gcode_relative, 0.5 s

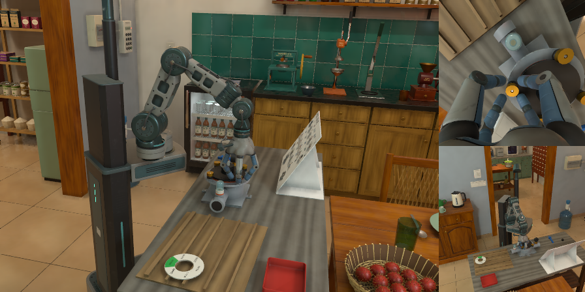R 206 -392 116, -1 0 -100, 66 75 0, 38, tips 0 -29 157, 29 0 157, 0 28 157, -29 0 157. Base. Camera -637 -1403 705, 56 76 -34, 81 -58 3

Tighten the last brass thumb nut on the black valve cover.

G91 G1 X-0.5 Y-0.1 Z-0.1 A0.2 B0.0 C61.7 S39.1
